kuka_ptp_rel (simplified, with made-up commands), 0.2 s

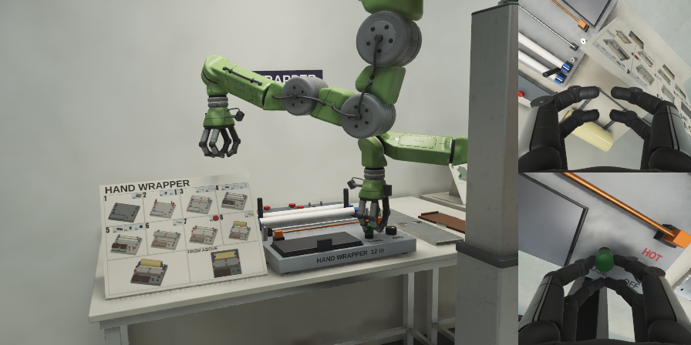R joints -48 -28 71 54 140 118 -109, 332 76 86, 1 0 -100, 45 -89 0, 19, tips 18 -17 146, 18 18 146, -18 5 143, -18 -6 142. L joints 35 17 79 17 120 148 29, 497 493 311, 0 0 -100, -57 82 0, 14, tips 18 15 131, 18 -15 131, -18 -15 130, -18 15 131. Torso joints 843. Base. Camera -747 775 462, 94 -30 -15, -31 -95 -4

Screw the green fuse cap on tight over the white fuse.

R: PTP_REL {A1 -0.98, A2 2.03, A3 -1.62, A4 0.31, A5 -1.21, A6 1.73, A7 23.19}
R: GRIP(4.0)
L: PTP_REL {A1 0.02, A2 0.20, A3 0.31, A4 -0.38, A5 -0.23, A6 0.29, A7 -0.26}
SET_torso({t1 -2.3})
